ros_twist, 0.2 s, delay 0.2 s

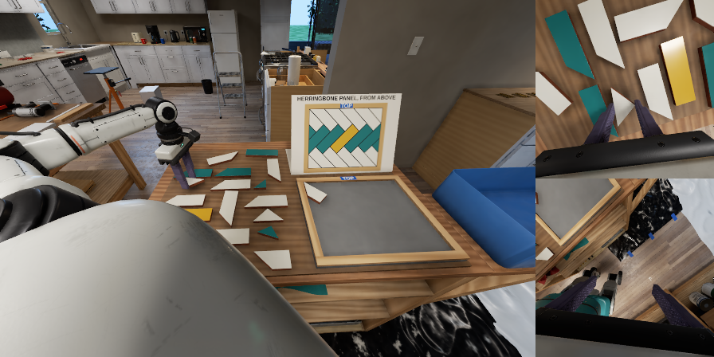R 299 -222 308, 0 0 -100, 0 -100 0, 128. L 262 615 43, 0 0 -100, -79 -61 0, 46. Base. Head 46 42. Camera 128 60 494, 52 53 -67, 72 -70 0

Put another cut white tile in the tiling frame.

right_twist: {linear: {x: 0.000, y: 0.000, z: 0.000}, angular: {x: 0.00, y: 0.00, z: 0.00}}
right_gripper: {position: 0.128}
left_twist: {linear: {x: 0.125, y: -0.126, z: 0.086}, angular: {x: 0.00, y: -0.01, z: -0.19}}
left_gripper: {position: 0.037}
cmd_vel: {linear: {x: 0.000, y: 0.000}, angular: {z: 0.00}}
head: {pan: 0.00, tilt: 0.00}
